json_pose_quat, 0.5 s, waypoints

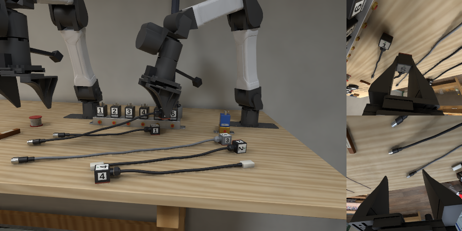R 398 -294 119, 4 1 -100, 0 100 1, 75. L 261 13 79, 15 -26 -95, 83 55 -2, 27. Camera 937 87 239, -97 -8 -24, -9 100 3
{"right": {"position": [0.398, -0.294, 0.119], "rotation": [0.022, -0.002, 1.000, 0.006], "gripper": 0.075}, "left": {"position": [0.261, 0.013, 0.079], "rotation": [0.129, 0.468, 0.871, -0.078], "gripper": 0.027}}

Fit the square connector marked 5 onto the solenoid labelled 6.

{"left": {"position": [0.208, 0.017, 0.115], "rotation": [0.136, 0.273, 0.950, -0.067], "gripper": 0.017}}
